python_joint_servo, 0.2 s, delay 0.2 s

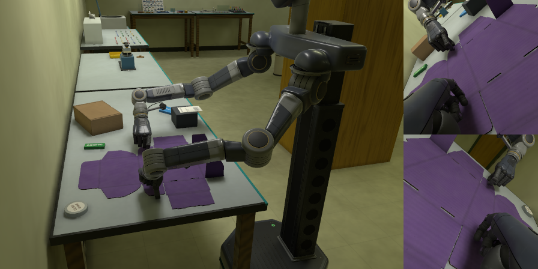R joints 23 61 -56 37 91 -82 -90, 593 -138 1, 1 12 -99, -2 99 12, 31, tips 17 14 108, 16 77 107, 6 44 74, -10 40 66, -21 39 59. L joints 30 66 -72 37 106 -79 -92, 589 179 1, 0 -13 -99, -2 99 -13, 31, tips 16 -14 107, 16 -77 107, 6 -43 75, -10 -40 66, -21 -39 59. Torso joints 541. Base. Camera 677 1198 677, -22 -89 -41, -97 23 2
right.servo_j([0.402, 1.068, -0.972, 0.644, 1.584, -1.426, -1.564])
right.gripper.move(0.031)
right.move_thumb(0.017, 0.014, 0.108)
right.move_index(0.016, 0.077, 0.107)
right.move_middle(0.006, 0.044, 0.074)
right.move_ring(-0.010, 0.040, 0.066)
right.move_little(-0.021, 0.039, 0.059)
left.servo_j([0.526, 1.145, -1.256, 0.644, 1.856, -1.376, -1.609])
left.gripper.move(0.031)
left.move_thumb(0.016, -0.014, 0.107)
left.move_index(0.016, -0.077, 0.107)
left.move_middle(0.006, -0.043, 0.075)
left.move_ring(-0.010, -0.040, 0.066)
left.move_little(-0.021, -0.039, 0.059)
torso.move(0.541)
base.move(0.000, 0.000, 0.000)

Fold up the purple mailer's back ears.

right.servo_j([0.395, 1.053, -0.838, 0.507, 1.736, -1.526, -1.721])
right.gripper.move(0.016)
right.move_thumb(0.016, 0.019, 0.106)
left.servo_j([0.516, 1.104, -1.115, 0.502, 1.997, -1.499, -1.778])
left.gripper.move(0.017)
left.move_thumb(0.016, -0.019, 0.106)
left.move_middle(0.006, -0.044, 0.074)
left.move_ring(-0.010, -0.040, 0.067)
left.move_little(-0.021, -0.039, 0.060)
